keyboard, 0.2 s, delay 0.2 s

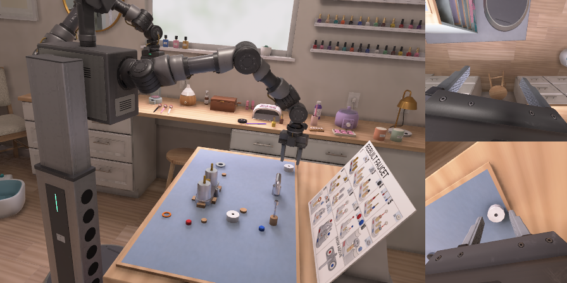R 361 563 1283, 0 100 1, 89 0 -45, 55. L -285 320 1713, 0 100 0, -90 0 43, 110. Base. Camera 619, 2 36 93, 100 -6 0

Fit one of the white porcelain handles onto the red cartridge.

R> f11 q1
